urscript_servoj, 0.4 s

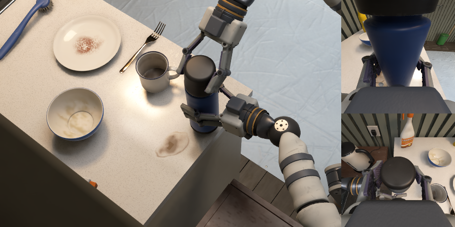R joints 144 41 95 84 -68 -67 5, 522 -101 255, 55 57 -61, 71 -70 -1, 72. L joints 129 20 82 107 -149 -44 85, 524 -118 129, 73 -63 -25, -65 -76 1, 72. Torso joints 397. Camera 553 485 1204, 3 -47 -88, -99 11 -10
servoj([2.5084, 0.7201, 1.6529, 1.4584, -1.1901, -1.1709, 0.0870]) # right
rq_move(102) # right
servoj([2.2436, 0.3438, 1.4274, 1.8613, -2.5937, -0.7665, 1.4781]) # left
rq_move(101) # left
set_torso([0.397])

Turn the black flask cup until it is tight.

servoj([2.7359, 0.5873, 1.4263, 1.6284, -1.5509, -1.2542, 0.9096]) # right
rq_move(123) # right
servoj([2.2606, 0.3387, 1.4254, 1.8617, -2.5707, -0.7739, 1.4684]) # left
rq_move(122) # left
